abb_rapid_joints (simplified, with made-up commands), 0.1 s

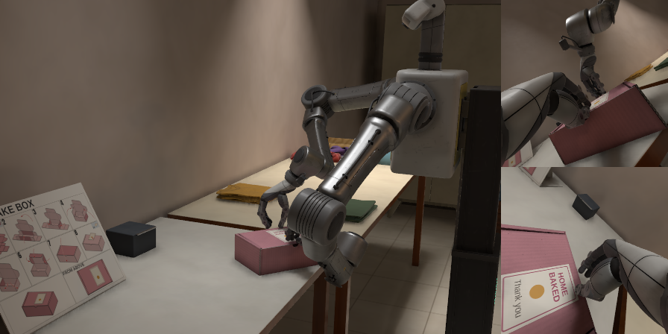R joints 79 30 -113 122 25 -75 122, 490 14 879, -6 -1 -100, 99 15 -6, 23, tips 15 31 134, 25 70 136, 6 70 135, -11 72 131. L joints 22 56 -97 113 -87 -64 128, 374 118 867, 66 -39 -64, -56 30 -77, 0, tips 20 -54 127, 25 -68 136, 6 -68 136, -11 -67 131. Torso joints 801. Base. Camera -172 1750 1429, 39 -90 -19, -92 -40 2
T_ROB_R: MoveAbsJ [78.6,30.3,-113.2,121.9,25.1,-74.5,122.2], v10, fine, tool0;
T_ROB_R: g_MoveTo 23.1;
T_ROB_R: Set_thumb [15.3,31.1,134.4];
T_ROB_R: Set_index [25.3,70.5,135.6];
T_ROB_R: Set_middle [6.5,70.2,135.5];
T_ROB_R: Set_ring [-11.0,71.5,131.3];
T_ROB_L: MoveAbsJ [22.2,56.4,-97.2,113.1,-86.9,-64.5,128.1], v10, fine, tool0;
T_ROB_L: g_MoveTo 0.0;
T_ROB_L: Set_thumb [19.7,-54.1,127.2];
T_ROB_L: Set_index [25.2,-67.9,135.9];
T_ROB_L: Set_middle [6.3,-67.8,135.5];
T_ROB_L: Set_ring [-11.2,-67.5,131.4];
Set_torso [801.4];
Set_base [0.0,0.0,0.0];

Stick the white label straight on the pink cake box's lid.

T_ROB_R: MoveAbsJ [78.8,30.2,-113.1,122.0,25.3,-74.7,122.2], v40, fine, tool0;
T_ROB_R: g_MoveTo 23.8;
T_ROB_R: Set_thumb [15.2,31.0,134.3];
T_ROB_R: Set_index [25.3,69.6,135.2];
T_ROB_R: Set_middle [7.1,69.9,135.5];
T_ROB_L: MoveAbsJ [22.1,55.9,-97.2,111.8,-86.7,-64.3,128.4], v60, fine, tool0;
T_ROB_L: g_MoveTo 45.5;
T_ROB_L: Set_thumb [10.6,-4.4,135.2];
T_ROB_L: Set_index [24.7,-66.6,135.2];
T_ROB_L: Set_middle [6.4,-66.1,135.3];
T_ROB_L: Set_ring [-11.2,-67.8,131.4];
Set_torso [800.2];
Set_base [0.4,-0.4,-0.1];
